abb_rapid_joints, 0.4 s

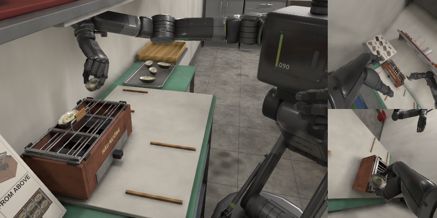R joints 89 47 -59 39 106 -100 -118, 582 -423 1043, 41 6 -91, -28 96 -7, 26, tips 16 19 124, 15 74 125, 6 45 62, -10 42 56, -22 42 51. L joints 41 30 14 120 78 -88 75, 447 199 1203, 8 -97 -23, -99 -10 8, 96, tips 15 12 123, 21 -106 124, 4 -106 125, -13 -107 122, -28 -104 102. Torso joints 289. Base. Camera 917 360 1397, -55 -68 -49, -77 63 -1
T_ROB_R: MoveAbsJ [88.6,47.0,-58.7,39.2,106.3,-99.9,-117.8], vmax, fine, tool0;
T_ROB_R: g_MoveTo 25.9;
T_ROB_R: Set_thumb [15.8,18.6,124.4];
T_ROB_R: Set_index [15.4,74.1,125.3];
T_ROB_R: Set_middle [6.2,44.9,62.5];
T_ROB_R: Set_ring [-10.4,42.5,56.1];
T_ROB_R: Set_little [-21.9,42.1,51.0];
T_ROB_L: MoveAbsJ [41.2,30.0,14.3,120.3,78.2,-87.9,74.6], vmax, fine, tool0;
T_ROB_L: g_MoveTo 96.0;
T_ROB_L: Set_thumb [15.0,12.0,123.1];
T_ROB_L: Set_index [21.1,-105.7,124.2];
T_ROB_L: Set_middle [4.0,-106.2,125.3];
T_ROB_L: Set_ring [-12.6,-106.9,121.5];
T_ROB_L: Set_little [-28.2,-104.4,102.2];
Set_torso [289.0];
Set_base [0.0,0.0,0.0];

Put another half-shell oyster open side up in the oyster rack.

T_ROB_R: MoveAbsJ [88.8,46.5,-58.9,38.8,106.1,-99.9,-117.6], vmax, fine, tool0;
T_ROB_R: g_MoveTo 10.8;
T_ROB_R: Set_thumb [16.7,29.8,122.9];
T_ROB_R: Set_index [16.4,63.7,124.0];
T_ROB_R: Set_middle [6.2,44.9,62.4];
T_ROB_R: Set_ring [-10.6,42.7,55.8];
T_ROB_R: Set_little [-21.3,41.3,51.2];
T_ROB_L: MoveAbsJ [41.0,30.0,14.6,119.6,78.4,-87.8,74.0], vmax, fine, tool0;
Set_base [26.0,19.5,0.3];
